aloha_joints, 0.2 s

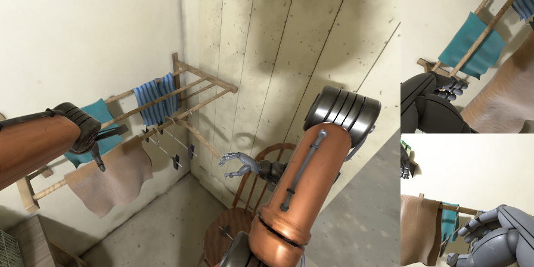R joints 78 29 -2 123 74 86 -133, 270 -398 1251, 53 66 -53, 80 -18 58, 26, tips 13 20 105, 18 59 105, 3 59 105, -10 59 102. L joints -49 36 -14 94 -47 40 67, 498 -90 1372, 0 0 -100, -100 0 0, 81, tips 13 10 103, 18 -89 104, 3 -89 105, -11 -90 102. Torso joints 398. Head -44 43. Camera 40 -58 1793, 53 -51 -68, -70 -72 0
[-0.864, 0.635, -0.251, 1.649, -0.820, 0.695, 1.167, 1.00, 0.013, 0.010, 0.103, 0.018, -0.089, 0.104, 0.003, -0.089, 0.105, -0.011, -0.090, 0.102, 1.367, 0.511, -0.043, 2.143, 1.284, 1.502, -2.324, 0.33, 0.013, 0.020, 0.105, 0.018, 0.059, 0.105, 0.003, 0.059, 0.105, -0.010, 0.059, 0.102, 0.398, -0.769, 0.750]

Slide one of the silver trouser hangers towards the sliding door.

[-0.864, 0.634, -0.251, 1.649, -0.821, 0.695, 1.167, 1.00, 0.013, 0.010, 0.103, 0.018, -0.089, 0.104, 0.003, -0.089, 0.105, -0.011, -0.090, 0.102, 1.377, 0.619, 0.004, 2.163, 1.370, 1.569, -2.358, 0.33, 0.013, 0.020, 0.105, 0.018, 0.059, 0.105, 0.003, 0.059, 0.105, -0.010, 0.059, 0.102, 0.398, -0.769, 0.751]
